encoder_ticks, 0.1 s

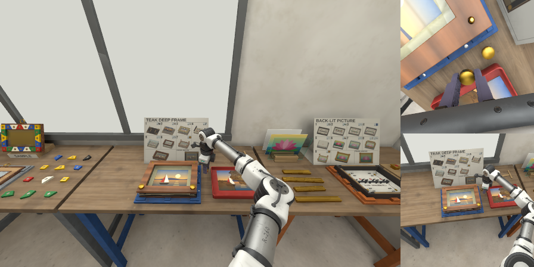R joints 42 83 -84 80 82 -95 -32, 835 -27 54, -1 0 -100, 94 -35 -1, 26. Torso joints 675. Base. Camera 260 1 629, 86 1 -51, 1 -100 0
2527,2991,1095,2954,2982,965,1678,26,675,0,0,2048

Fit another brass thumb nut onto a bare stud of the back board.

2509,3044,1113,2944,3028,937,1486,21,673,0,0,2048
